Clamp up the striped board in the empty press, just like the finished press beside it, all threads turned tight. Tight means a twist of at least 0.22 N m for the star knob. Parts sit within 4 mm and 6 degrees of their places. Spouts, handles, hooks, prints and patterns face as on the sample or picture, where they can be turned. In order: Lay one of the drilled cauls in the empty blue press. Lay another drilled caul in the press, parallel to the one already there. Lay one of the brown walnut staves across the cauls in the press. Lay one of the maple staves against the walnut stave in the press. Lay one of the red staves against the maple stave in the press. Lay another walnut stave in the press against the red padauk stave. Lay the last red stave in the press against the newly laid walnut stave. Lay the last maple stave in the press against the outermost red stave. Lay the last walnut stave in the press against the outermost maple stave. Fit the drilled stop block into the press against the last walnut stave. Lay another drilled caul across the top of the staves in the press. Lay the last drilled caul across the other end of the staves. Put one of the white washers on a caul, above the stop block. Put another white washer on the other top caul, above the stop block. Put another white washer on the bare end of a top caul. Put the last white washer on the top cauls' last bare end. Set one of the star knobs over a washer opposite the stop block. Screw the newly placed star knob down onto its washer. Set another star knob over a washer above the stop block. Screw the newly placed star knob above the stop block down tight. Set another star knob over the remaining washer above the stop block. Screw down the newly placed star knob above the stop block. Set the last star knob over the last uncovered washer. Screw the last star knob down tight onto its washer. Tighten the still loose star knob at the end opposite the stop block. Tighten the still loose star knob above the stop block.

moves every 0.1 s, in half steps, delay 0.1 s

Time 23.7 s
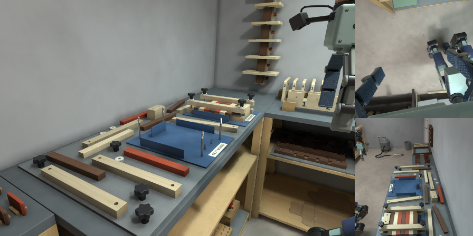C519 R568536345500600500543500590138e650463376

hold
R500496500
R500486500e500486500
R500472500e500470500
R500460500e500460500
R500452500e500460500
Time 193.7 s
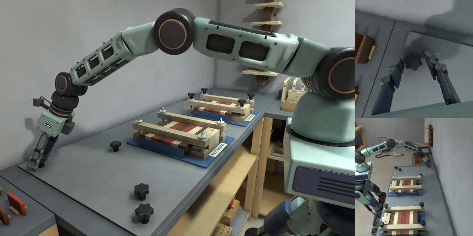C519 R386593412450587502503500600053e497497385

R500500500500500500460
R500500500500500500460
R500500500500500500464
hold
R503492501
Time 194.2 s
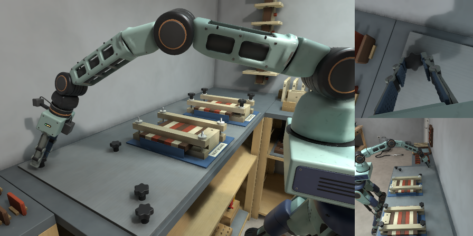C519 R386594412450587502503500600035e497497386

R507478506
R522466521e513460501
R546464541500502500500
R563466556
R573468565
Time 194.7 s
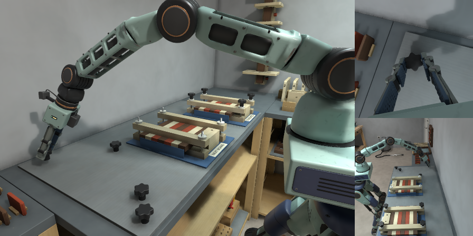C519 R391588417450586502503499600035e500488387

R576470568
R576472568499502498500
R574474567
R576474568499502498500
R576474568
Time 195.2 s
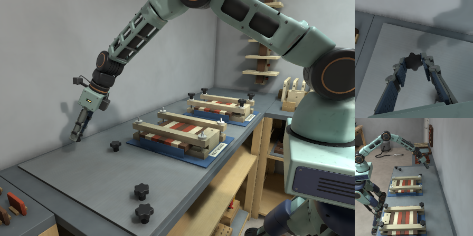C519 R411579435450586503505499600035e512471399

R576474568
R575476568500502500500
R575476568
R575474570499502498500e545474529
R575474568e542478523
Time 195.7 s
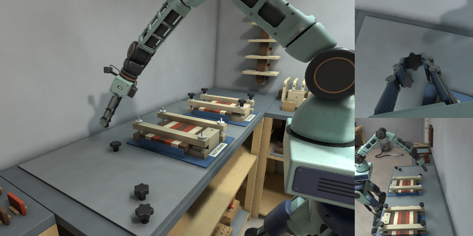C519 R433572454450586504506500600035e527461410

R576476568500502500500e544480527
R577476569500502500500
R575478568
R575482568
R577482569500502500500
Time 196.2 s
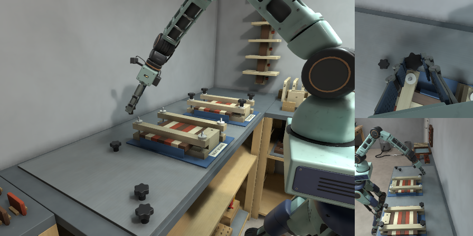C519 R456565474450587504508500600035e541455419

R576482568
R577484569500502500500
R575486570
R569494564499502498500
R557502552
